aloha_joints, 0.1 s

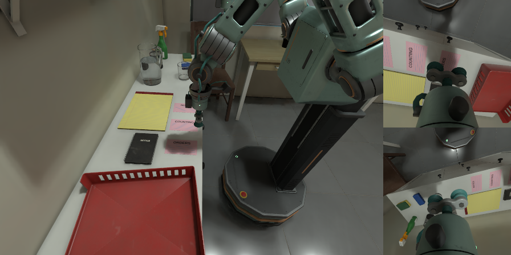R joints 154 34 57 120 72 -47 -12, 407 -214 345, 0 0 -100, 0 100 0, 40. L joints 141 -12 -5 112 -13 -28 10, 502 210 134, -1 1 -100, 0 100 1, 40. Torso joints 646. Camera 515 681 545, 2 -72 -69, -100 -5 3
[2.457, -0.201, -0.091, 1.962, -0.234, -0.496, 0.166, 1.00, 2.689, 0.589, 0.996, 2.087, 1.250, -0.829, -0.208, 1.00, 0.646]

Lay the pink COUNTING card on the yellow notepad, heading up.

[2.374, -0.199, 0.055, 1.905, -0.108, -0.459, 0.225, 1.00, 2.690, 0.585, 0.994, 2.081, 1.253, -0.834, -0.213, 1.00, 0.646]
